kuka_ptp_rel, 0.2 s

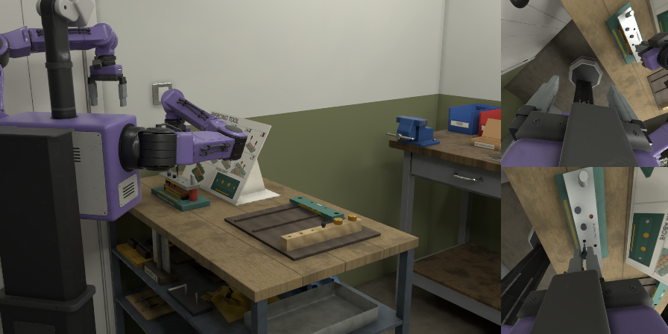R joints 80 28 111 87 -50 -134 58, 542 -109 145, 0 -1 -100, 73 -68 0, 11. L joints 151 20 54 86 1 -110 83, 461 90 361, 0 0 -100, 0 -100 0, 94. Torso joints 751. Base. Camera -1212 -800 621, 94 23 -26, 23 -97 -1

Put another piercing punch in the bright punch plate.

R: PTP_REL {A1 0.14, A2 -0.14, A3 -0.27, A4 -0.18, A5 -0.11, A6 0.27, A7 -0.15}
R: GRIP(0.4)
L: PTP_REL {A1 -0.05, A2 0.16, A3 -0.05, A4 0.02, A5 -0.07, A6 0.00, A7 -0.11}
